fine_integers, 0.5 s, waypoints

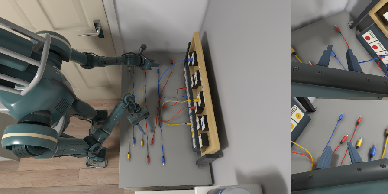R 482 -84 69, 46 -63 -62, -84 -55 -6, 41. L 543 327 110, 68 33 -66, 59 -77 22, 38. Base. Camera 492 -411 1173, -1 43 -90, 100 -3 -3
48214,-8355,6863,22173,-12409,11080,4089,54294,32738,10991,-26020,-10267,-12701,3790,0,0,0

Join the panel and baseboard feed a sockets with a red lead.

49348,-10760,3951,21116,-12923,10528,4089,64615,37839,3836,-22453,-11084,-11254,3790,1,-1,0
